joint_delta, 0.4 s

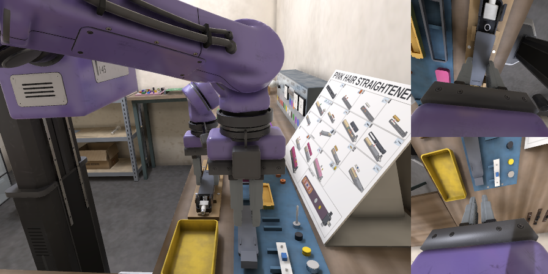R joints 116 73 50 116 64 87 -74, 438 -335 121, 0 0 -100, 100 -3 0, 13. L joints 84 7 70 100 56 84 -19, 355 -65 37, 1 -1 -100, -100 2 -1, 33. Torso joints 784. Base. Camera 423 -661 348, -10 94 -32, 99 9 -7

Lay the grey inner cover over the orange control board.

L498498498497499498500515 B500500500
